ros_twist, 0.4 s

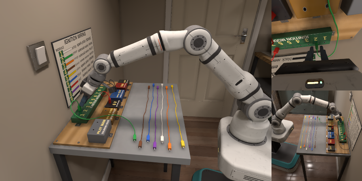R 791 240 938, 52 15 -84, -24 97 3, 22. Base. Camera 279 785 1350, 36 -81 -46, -92 -39 -4

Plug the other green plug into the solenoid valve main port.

twist: {linear: {x: -0.125, y: -0.018, z: 0.151}, angular: {x: 0.38, y: 0.77, z: -0.57}}
gripper: {position: 0.022}
cmd_vel: {linear: {x: 0.000, y: 0.000}, angular: {z: 0.000}}
